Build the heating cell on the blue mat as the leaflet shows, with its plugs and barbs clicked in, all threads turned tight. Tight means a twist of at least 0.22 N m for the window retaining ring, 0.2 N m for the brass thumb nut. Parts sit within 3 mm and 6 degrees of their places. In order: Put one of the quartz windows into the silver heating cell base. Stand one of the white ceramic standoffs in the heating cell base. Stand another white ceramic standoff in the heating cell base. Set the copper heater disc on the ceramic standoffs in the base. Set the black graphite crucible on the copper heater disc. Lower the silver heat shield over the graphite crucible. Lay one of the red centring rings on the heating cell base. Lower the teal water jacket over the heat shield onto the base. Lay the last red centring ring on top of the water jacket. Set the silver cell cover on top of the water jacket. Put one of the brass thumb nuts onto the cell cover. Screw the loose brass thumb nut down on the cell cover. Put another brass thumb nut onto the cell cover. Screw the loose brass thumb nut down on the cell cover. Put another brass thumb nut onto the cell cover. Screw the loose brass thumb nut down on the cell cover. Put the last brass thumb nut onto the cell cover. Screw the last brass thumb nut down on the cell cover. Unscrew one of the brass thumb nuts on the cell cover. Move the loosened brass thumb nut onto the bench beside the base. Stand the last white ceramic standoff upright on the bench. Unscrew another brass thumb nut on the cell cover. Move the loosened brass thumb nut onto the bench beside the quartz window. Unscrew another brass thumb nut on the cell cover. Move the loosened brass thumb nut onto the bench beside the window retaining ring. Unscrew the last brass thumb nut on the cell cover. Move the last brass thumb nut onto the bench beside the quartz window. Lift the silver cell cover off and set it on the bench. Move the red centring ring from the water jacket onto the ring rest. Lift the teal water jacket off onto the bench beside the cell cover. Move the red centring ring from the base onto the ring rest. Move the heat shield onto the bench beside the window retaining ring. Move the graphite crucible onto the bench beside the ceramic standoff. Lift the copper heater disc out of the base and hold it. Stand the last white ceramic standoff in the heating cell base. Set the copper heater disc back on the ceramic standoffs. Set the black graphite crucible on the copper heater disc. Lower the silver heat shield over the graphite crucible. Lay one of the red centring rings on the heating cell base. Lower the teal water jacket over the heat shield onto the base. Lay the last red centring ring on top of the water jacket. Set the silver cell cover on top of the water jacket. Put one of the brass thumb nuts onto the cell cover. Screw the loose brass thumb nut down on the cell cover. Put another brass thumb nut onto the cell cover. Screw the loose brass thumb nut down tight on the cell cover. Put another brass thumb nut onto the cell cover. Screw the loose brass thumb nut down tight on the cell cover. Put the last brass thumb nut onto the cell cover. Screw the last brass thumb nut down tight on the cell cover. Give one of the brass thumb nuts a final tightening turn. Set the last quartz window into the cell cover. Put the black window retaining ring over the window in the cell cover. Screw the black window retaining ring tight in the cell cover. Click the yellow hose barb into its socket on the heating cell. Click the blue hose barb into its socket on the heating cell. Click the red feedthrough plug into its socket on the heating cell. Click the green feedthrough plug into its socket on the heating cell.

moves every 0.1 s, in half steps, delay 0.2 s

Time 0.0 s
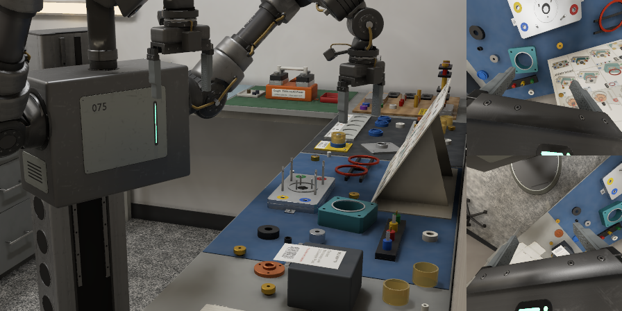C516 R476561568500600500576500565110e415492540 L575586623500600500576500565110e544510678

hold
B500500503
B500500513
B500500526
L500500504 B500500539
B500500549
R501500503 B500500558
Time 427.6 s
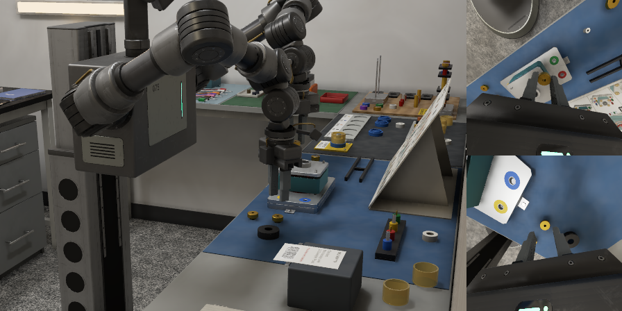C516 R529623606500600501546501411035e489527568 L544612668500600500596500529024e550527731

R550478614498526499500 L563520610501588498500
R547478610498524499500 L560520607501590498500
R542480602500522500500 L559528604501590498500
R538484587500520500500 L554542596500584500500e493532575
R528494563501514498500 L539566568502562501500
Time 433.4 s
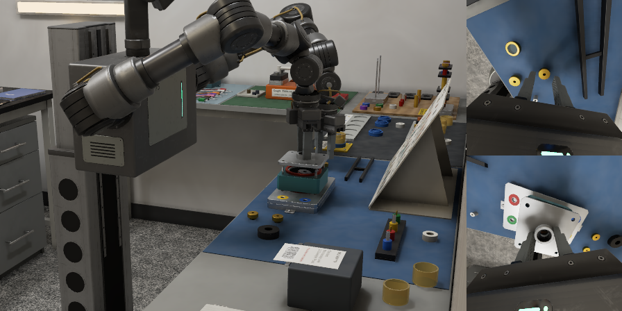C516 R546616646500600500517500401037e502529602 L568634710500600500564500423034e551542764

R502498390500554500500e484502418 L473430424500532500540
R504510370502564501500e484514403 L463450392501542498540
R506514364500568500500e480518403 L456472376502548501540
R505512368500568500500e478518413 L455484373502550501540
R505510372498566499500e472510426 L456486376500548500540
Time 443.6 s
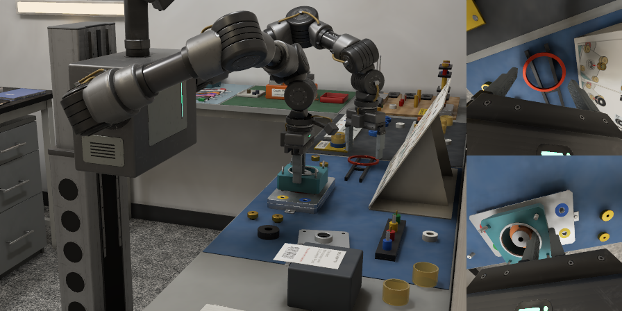C516 R542629636500600500465500406020e505538591 L598634715500600500564500423102e555545755

R500498500
R500492500
R500488500
R499484502
R499484502
R500484500
R500480500
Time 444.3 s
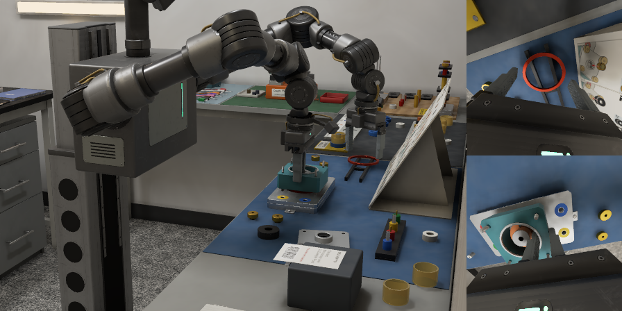C516 R542627636500600499465499406020e504537592 L598634715500600500564500423102e555545755

R500480500504500500500
R499482502
R500484500503500499500
R500484500
R499484502
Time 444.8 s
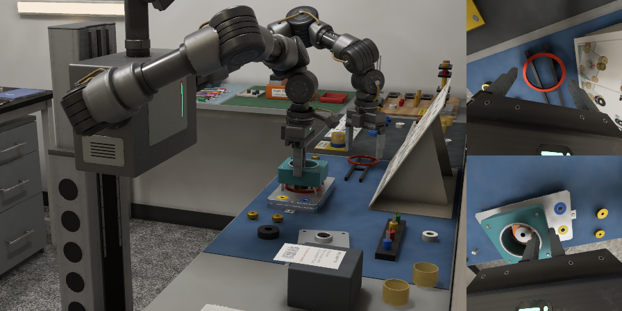C516 R542624636500600500465500406020e503535591 L598634715500600500564500423102e555545755

R499484502
R498484499
R498484499
R499484502
R499484502
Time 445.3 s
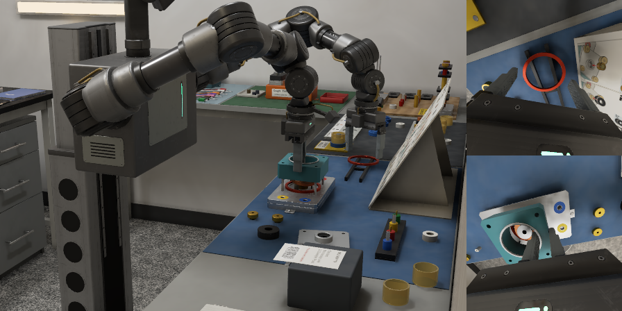C516 R542621636500600500465500406020e502533591 L598634715500600500564500423102e555545755

R500484500
R500484500
R500484500
R497486501
R497486501
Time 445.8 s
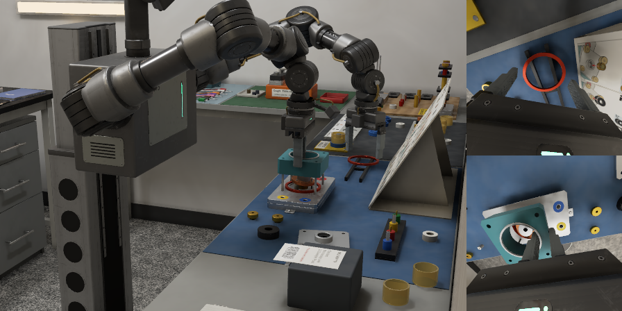C516 R542618636500600500465500406020e501531592 L598634715500600500564500423102e555545755

R498484499
R500484500
R500484500
R499484502
R499484502
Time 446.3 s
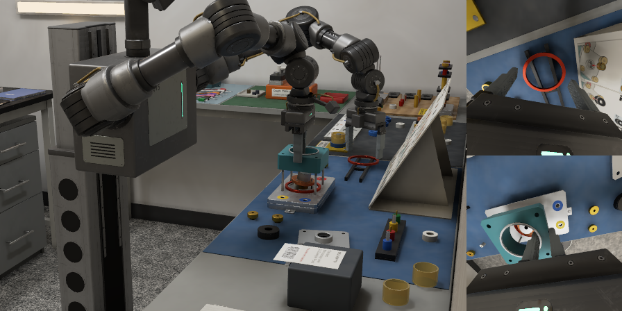C516 R542615636500600500465500406020e500530592 L598634715500600500564500423102e555545755

R499484502
R498486499
hold
hold
hold
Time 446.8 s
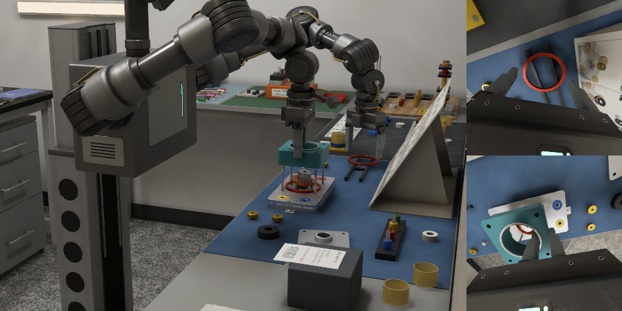C516 R542612636500600500465500406020e499528592 L598634715500600500564500423102e555545755

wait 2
R505478489503502499500 L498472499
R510462472503504499500 L496440498
R520466437503508499500e481480473 L490406487500504500500
R529486404501512498500 L479390472500510500500
R537496383501514498500 L458402444500522500500
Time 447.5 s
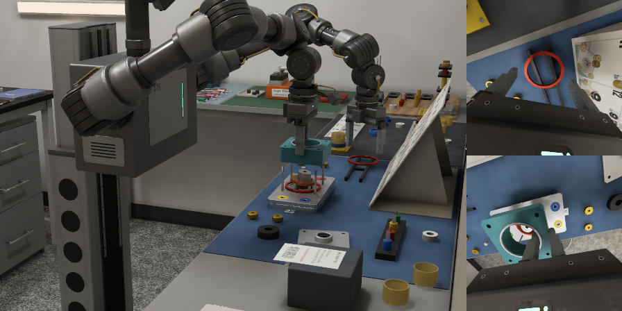C516 R544608632500600500464500407020e497525589 L598626715500600500564500423102e552539755

R540498378503514499500 L439430418500532500500e474436459
R540500382503514499500 L426464402502536501500e478446448
R537508383501514498500 L418486395500538500500e489466443
R532538401501512498500 L417498392500538500500
R527572425501512498500 L419500393499538502500
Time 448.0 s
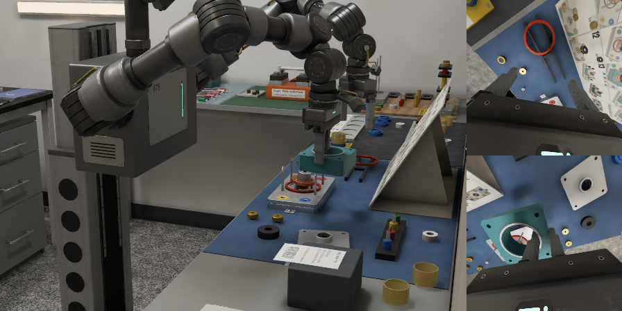C516 R554608601500600501452501412020e495529578 L584608696501600501543500410102e547525744

R515590459 L419502393499538502500
R505588487 L418500390499536502500
R499564502 L417500392499536502500e486486412
R498540506 L416502394499538502500
R498520504 L421520398498538499500
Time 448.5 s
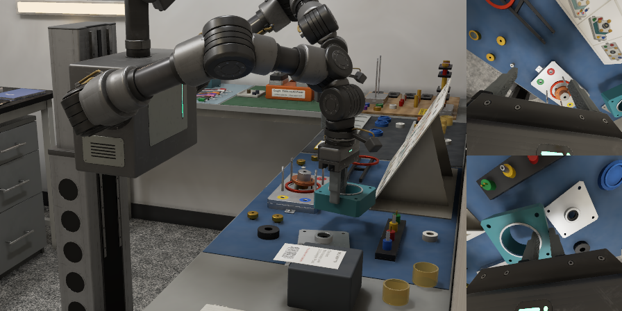C516 R558628587500600500447500416020e500542572 L562608668500600501510501400102e545522724

R498510504 L431544411498534499500
R499502502 L458574444499522502500
L482594475
L495584496
L499554502498500499500
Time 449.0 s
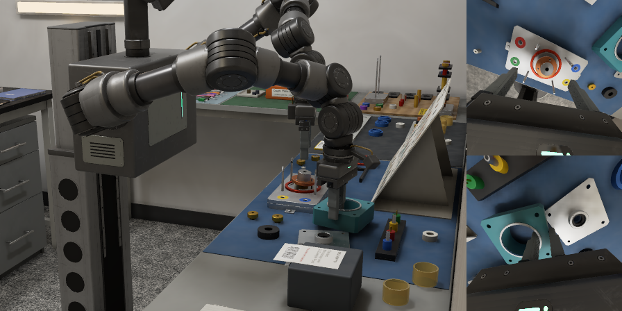C516 R558634587500600500447500415020e500545571 L546619646500600501482501402102e546529704

L499530502
L499516502
L499506502
hold
hold
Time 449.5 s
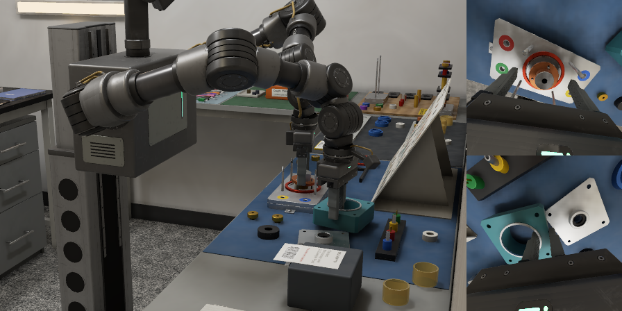C516 R558633588500600500447500415020e500545571 L546631646500600500482500402102e549535703

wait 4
R499494502
hold
hold
R499502502 L497514501
R499510502 L497528501
R500510500 L499528502
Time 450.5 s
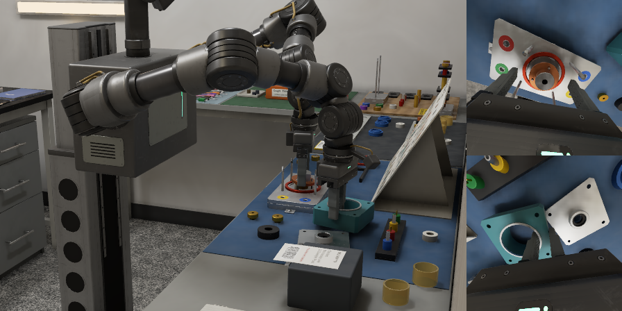C516 R558633588500600500447500415020e500545571 L546631646500600500482500402102e549536703

R501510498 L500518500
hold
L501504498
R501514498502500501510 L501502498500500500486
R501514498502500501509
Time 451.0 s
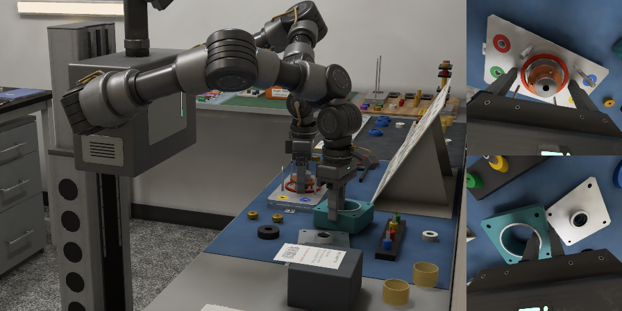C516 R558634588501600500447500415020e501545571 L546636647500600500482500402102e550539702

hold
hold
R497498501 L500498500
R497482503 L499490502
R499468502 L499482502500500500496
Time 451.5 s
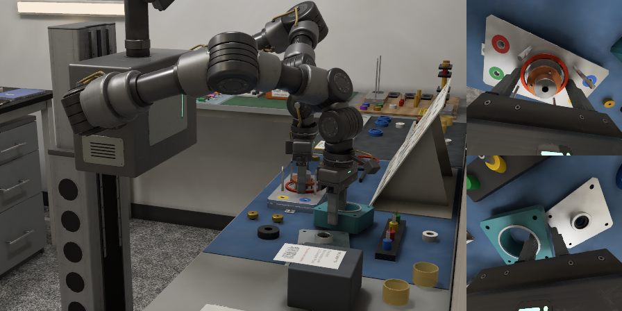C516 R558636588500600500447500415029e501546571 L546636646500600500482500402090e550539702

R500462500 L500484500
R500464500 L500490500
R500478500 L500494500
hold
hold
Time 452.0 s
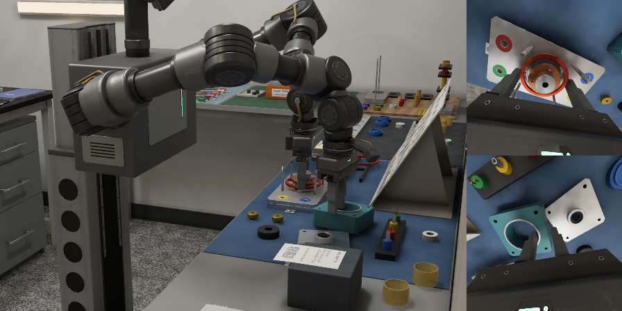C516 R558628588500600501447501415029e499542571 L546633646500600500482500402090e550537702

hold
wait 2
L500476500
L500446500
L501410503
R499494502 L507392509500498500500
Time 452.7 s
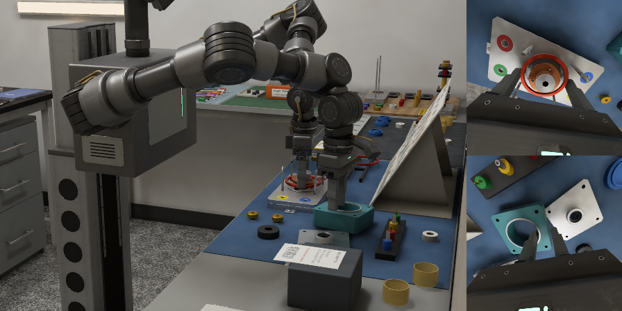C516 R558628588500600501447501415029e499542571 L546630646500600500482500402090e548533704

R498474510500498500500 L531404535500488500500
R496454526499496502515e493464523 L557432560499478502500
R487454568500494504500 L579466582499472502500e505484576
R481466609502490505500 L588490590500470500500
R476478631504486506500 L591500594500470500500
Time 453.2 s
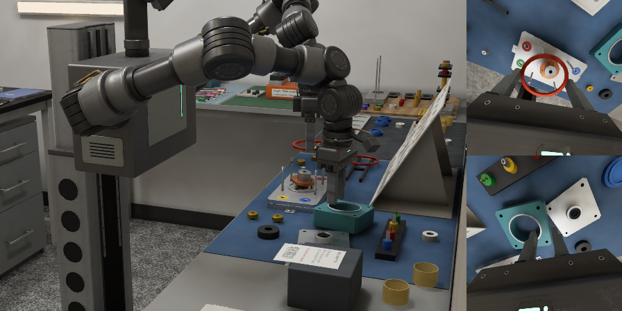C516 R557622591500600501448500414035e499536576 L554608655500600500493500400090e545523718

R475482633505486509500 L590502591500470500500
R475484635505486509500 L589510589503470499500
R475484635503486508500 L585526587503470499500
R476490626503486508500 L571558575500472500500e523538540
R480500611503490508500 L554586557500476500500
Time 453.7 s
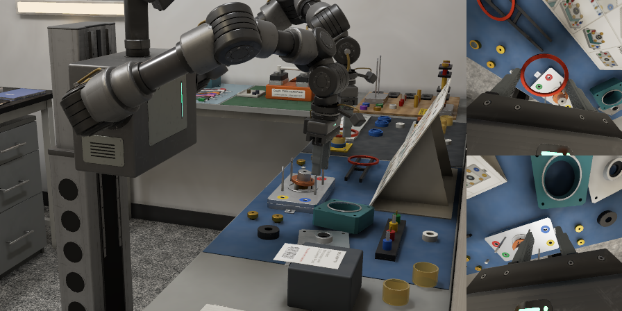C516 R551616626493600503459500409044e503533594 L578609679499600500521500402090e550527734

R487518573502494505500 L533602531501486498500
R493532532501496503500 L513596510
R498528506 L501574498
R498518499 L499546497
L498524499
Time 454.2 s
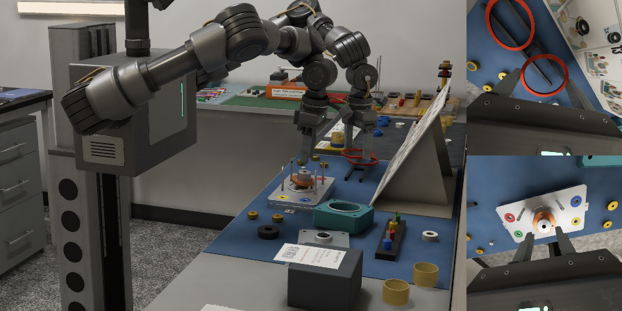C516 R547620646488599504466499406044e506537605 L588631690499600500534500406090e556541738

L497514501
R500500500 L500506500
hold
hold
hold
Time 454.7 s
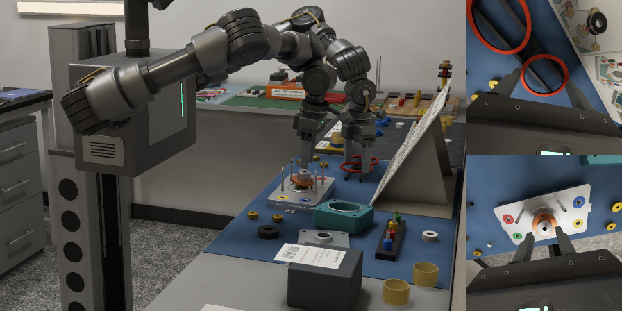C516 R547621646488599504466500406044e507538605 L588637689500600500534500406090e557544739

hold
R498516499 L501506498
R496532498 L501512498
R496536498 L501514498e506518502
R498528499 L501510498e507520505
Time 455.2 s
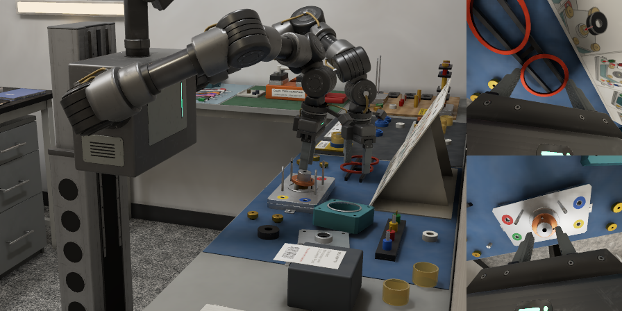C516 R547624646488599504466500406044e507540604 L588638689500600500534500406090e558545738

R497518501
R497510501 L498500499
R498504499
hold
hold
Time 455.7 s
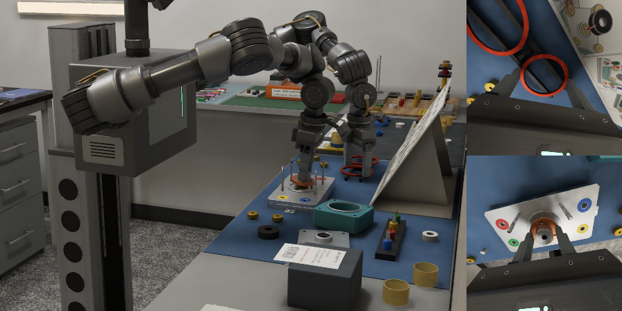C516 R547629646488599504466500406044e509542603 L588639689500600500534500406090e559547739

R500500500501500498486 L500500500500500500512
hold
hold
hold
R500498500 L500498500
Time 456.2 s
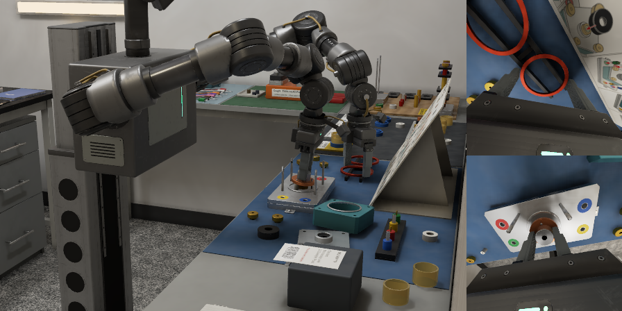C516 R547629646489599504466500406034e509542603 L588639689500600500534500406102e559547738

R500490500500500500494 L500488500
R500480500 L500478500
R503474499 L497474501
R503476499 L497478501
R500484500 L500488500
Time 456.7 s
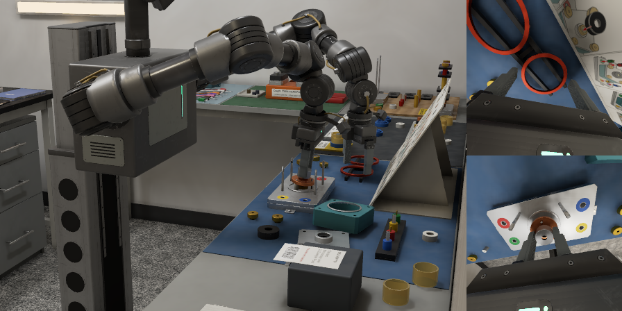C516 R547626646489599504466500406033e508540603 L588636689500600500534500406102e558545739

R500490500
hold
hold
hold
hold
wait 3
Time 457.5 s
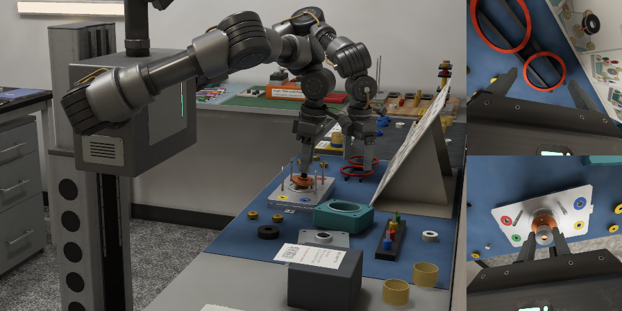C516 R547623646489599504466500406033e507539604 L588634689500600500534500406102e558544739

R501500498
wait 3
R498472499 L500472500
R497444497 L497442497500502500500
R484418481500498500500e466438493 L482412482499510502500
R467414460499496497500e451420471 L462404461498520504460
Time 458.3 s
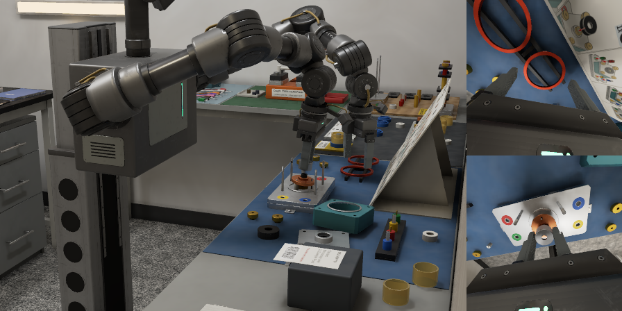C516 R547618645489599504466500406033e506536604 L588629689500600500533500406102e556541739

R447438430500494496500e446430426 L439426434498532506460
R429472406500492496500 L417460412500540506460
R421496394500490496500 L409488400501542509460
R421500394498490495500 L409498400501542509460e487486421
R419500397497490497500 L406500403501544509463e483488415
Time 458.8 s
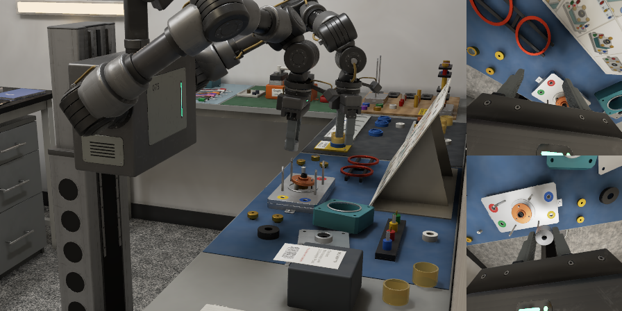C516 R533606626493600503471501404033e492521582 L571613671495600500505500400063e552531728

R420502400497492497500 L409500406499542508500e479492414
R422514401498492495500 L417512414500540506500
R428534403498490495500e430514406 L432526429501534507500
R443568424498492495500e460534425 L461536458500520504500
R459596448499494497500e491556442 L485538483
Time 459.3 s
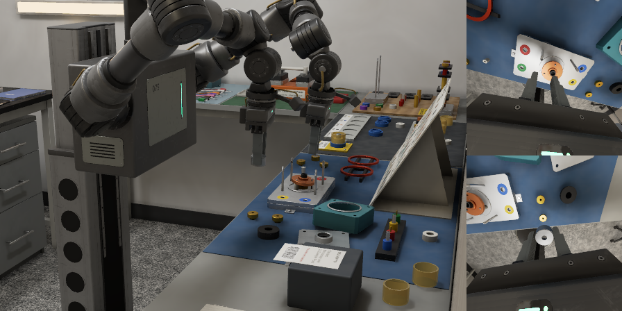C516 R512609600498600501480501402033e473522555 L549616648489599504469500405026e547530705

R479606476e521566465 L500528500
R492600492 L503518503
R498574499
R500548500
R500528500
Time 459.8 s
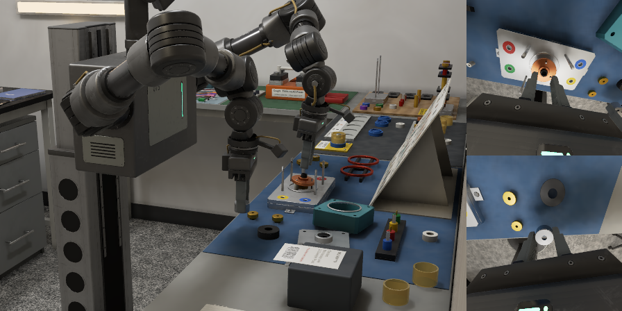C516 R507634593499600500482500402033e477537546 L547622646488599504466499406026e548534703

R499514502 L499500502
hold
R500500500
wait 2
R500508500 L499514502502500501500
R502516501 L498526504
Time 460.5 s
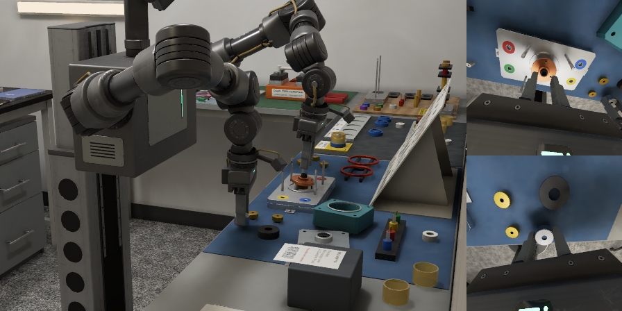C516 R506638593499600500482500402033e479540546 L547622646488599504466499406026e548534703

R503518499 L497528501
R503512499 L497520501
L497512501
L497508501
hold
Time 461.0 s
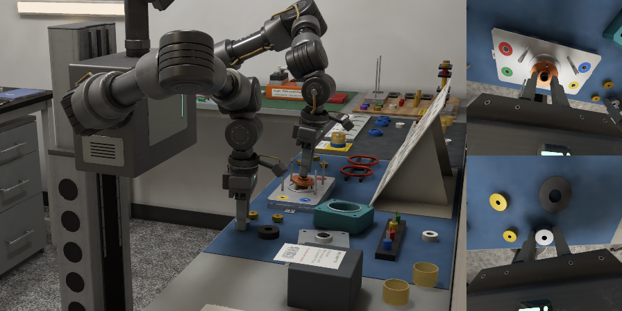C516 R507641592499600500482500402033e480543546 L547628646488599505466500406026e550538702

hold
hold
R500502500500500500511 L500500500500500500486
hold
hold
hold
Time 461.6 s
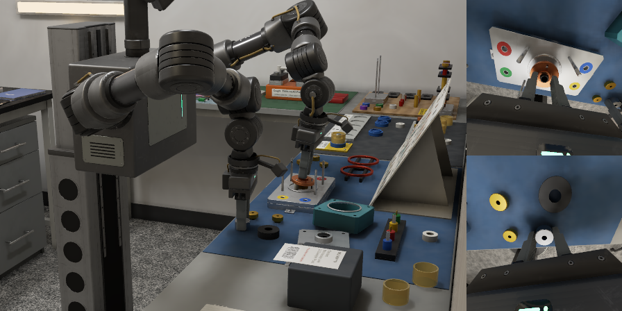C516 R507641592499600500482500402036e480543546 L546629646488599505466500406021e550538702

R499490502 L502494501500500500496
R499474502 L503484499
R500464500 L503478499
R500464500 L500482500
R500474500 L500492500
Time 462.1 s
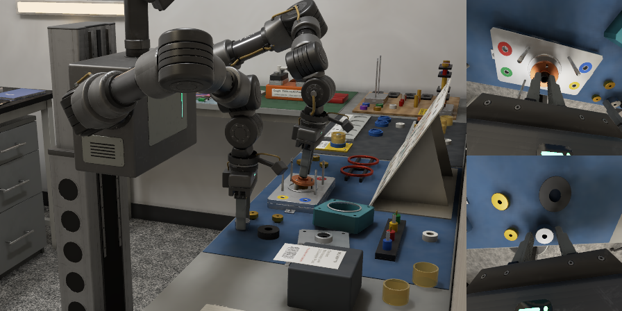C516 R507638593499600500482500402044e479540546 L547627646488599505466500406015e549536702

hold
R500498500 L502500501
hold
hold
hold
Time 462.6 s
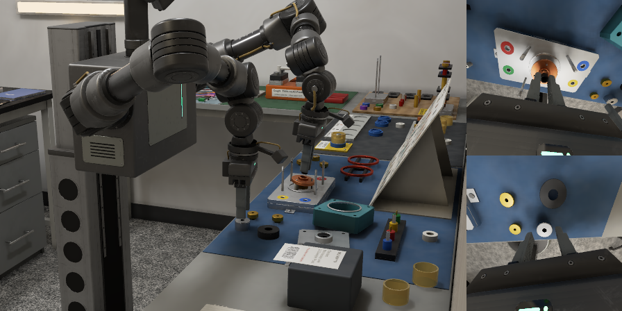C516 R507634593499600500482500402044e477538546 L547625646488599505466500406015e549536702

R499470502e487474505 L500474500
R501438503e475452509 L501446503
R509406515e470436520 L502416516499498497500
R522392531499504502525e480432537 L510408534500496496500
R545406560500506504500e515442564 L527432570498492495500e485448574
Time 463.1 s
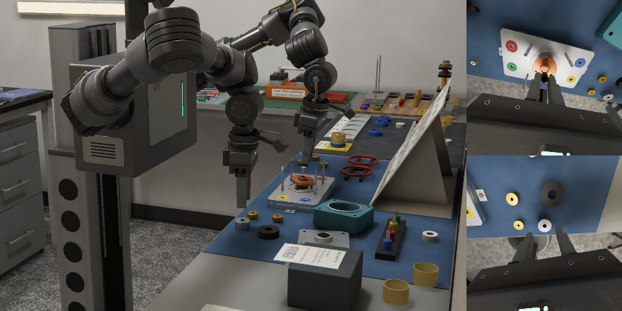C516 R508622593499600501482500402044e473529548 L547615647488599504466500406015e546529705

R566436588501508507500e550460588 L542466602499490493500e493458601
R579470606501510507500 L549490618497488492500e502476616
R583490612501510507500 L550502620497488492500e505494614
R583498612502510505500 L545518616499488493500e508510612
R580500609502510505500 L541538606499488491500e510524597
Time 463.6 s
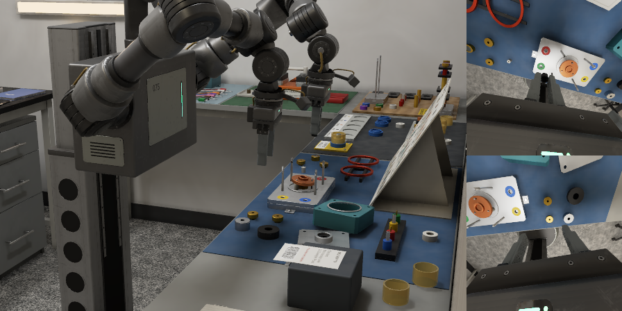C516 R524607616494600502475500403069e485520571 L558606672495600501475500403015e545521731

R582504612502510505500 L533570583499490491500e525550575
R579516606502508505500 L523598555500494494500
R563548582501506503500 L515608528
R542576550501506503500 L505598509
R519574521 L499572497
